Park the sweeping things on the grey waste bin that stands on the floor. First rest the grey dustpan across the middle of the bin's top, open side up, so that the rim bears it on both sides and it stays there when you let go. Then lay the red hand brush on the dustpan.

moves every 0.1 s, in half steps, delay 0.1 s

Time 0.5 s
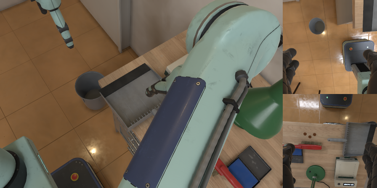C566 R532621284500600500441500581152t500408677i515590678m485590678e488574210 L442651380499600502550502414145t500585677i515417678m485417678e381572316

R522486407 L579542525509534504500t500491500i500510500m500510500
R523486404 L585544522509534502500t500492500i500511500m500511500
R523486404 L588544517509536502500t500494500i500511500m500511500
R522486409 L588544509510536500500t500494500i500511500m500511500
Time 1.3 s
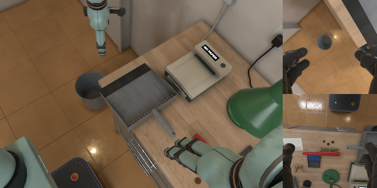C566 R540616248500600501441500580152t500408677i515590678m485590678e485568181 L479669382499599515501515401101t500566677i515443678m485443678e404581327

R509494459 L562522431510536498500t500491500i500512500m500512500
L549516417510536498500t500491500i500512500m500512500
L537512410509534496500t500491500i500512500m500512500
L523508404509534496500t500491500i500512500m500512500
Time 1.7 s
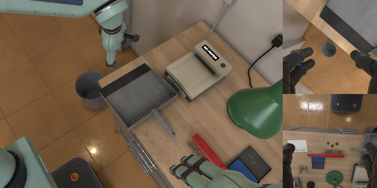C566 R542615242500600500441500580152t500408677i515590678m485590678e484568178 L490674365505598521475522406077t500556677i515457678m485457678e406579323

L512502401507536496500t500491500i500510500m500510500
R500498498 L508500400507536496500t500490500i500505500m500505500
L502502401507536496500t500490500i500504500m500504500
L498502400505536497500t500489500
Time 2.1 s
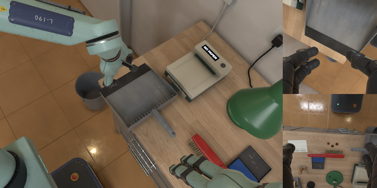C566 R542615242500600500441500580152t500408677i515590678m485590678e484568179 L492674344514596525452529417057t500544677i515465678m485465678e401574316

L494504403505534495500t500499499
L493508405505534495500t500493498i500507498m500507498
L494512411505532495500t500497500i500500499m500500499
L496516421503528495500t500495500i500499500m500499500
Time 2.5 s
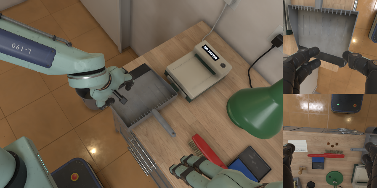C566 R542615242500600500441500580152t500408677i515590678m485590678e484568179 L491676324524594525434534433045t500537676i515470677m485470677e395570311

L500524436501526496500t500499500i500499500m500499500
L503530450502522498500t500492498i500506499m500506499
L503524467502514498500t500499500i500499500m500499500
L501512485
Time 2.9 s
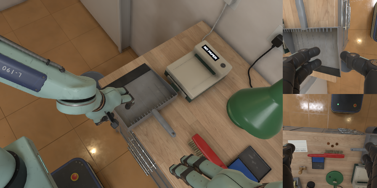C566 R542615242500600500441500581152t500408677i515590678m485590678e484568179 L492681313530593523426537445038t500532675i515471677m485471677e396570309

Li500496501m500496501
hold
hold
L500500500500502500500
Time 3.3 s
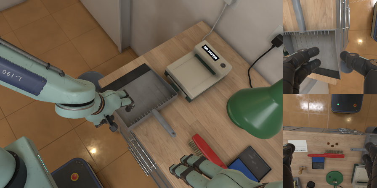C566 R542615242500600500441500580152t500408677i515590678m485590678e484568178 L492681312530593522425538445045t500534676i515467678m485467678e396570309

L502506500t500498500i500502500m500502500
L505532497t500495500i500505500m500505500e524510515
L509558496
L507568496t500496500i500505500m500505500
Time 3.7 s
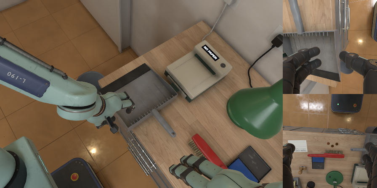C566 R542615242500600500441500581152t500408677i515590678m485590678e484568178 L493688312530593522425537446037t500531676i515471678m485471678e401572312

L503564497t500496500i500505500m500505500
L500554498t500496500i500505500m500505500
L498542500t500496500i500505500m500505500
L498522500t500496500i500505500m500505500
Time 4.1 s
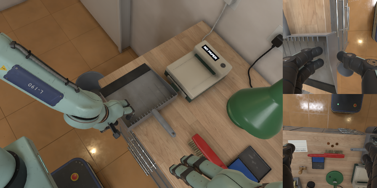C566 R542615242500600500441500580152t500408677i515590678m485590678e484568178 L493700312530593522425537446028t500526676i515476678m485476678e409575314

Lt500496500i500505500m500505500
Lt500496500i500505500m500505500
L500500500t500496500i500505500m500505500
Lt500496500i500505500m500505500
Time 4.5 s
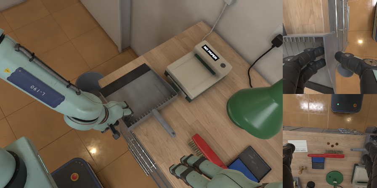C566 R542615242500600500441500580152t500408677i515590678m485590678e484568178 L493700312530593522425538446017t500522676i515482678m485482678e410575314

Lt500496500i500505500m500505500
Lt500496500i500505500m500505500
Lt500496500i500505500m500505500
Lt500496500i500505500m500505500
